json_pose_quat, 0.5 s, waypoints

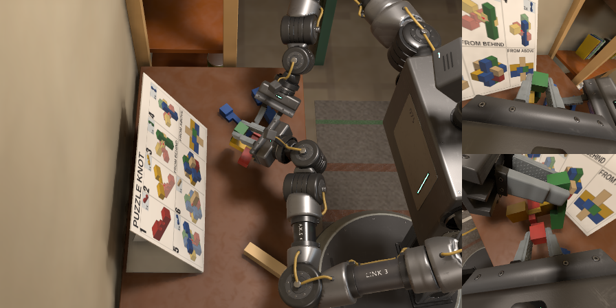R 433 -229 917, 53 54 -66, 81 -56 19, 27. L 489 -204 972, 67 -67 -32, -68 -73 11, 27. Base. Camera 657 687 2440, -8 -49 -87, -99 14 1
{"right": {"position": [0.433, -0.229, 0.917], "rotation": [0.112, -0.787, -0.457, -0.399], "gripper": 0.027}, "left": {"position": [0.489, -0.204, 0.972], "rotation": [0.256, 0.766, -0.268, 0.526], "gripper": 0.027}, "base": [0.000, 0.000, 0.000]}

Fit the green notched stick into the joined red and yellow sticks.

{"right": {"gripper": 0.000}, "left": {"position": [0.478, -0.196, 0.969], "rotation": [0.271, 0.750, -0.303, 0.521], "gripper": 0.000}}
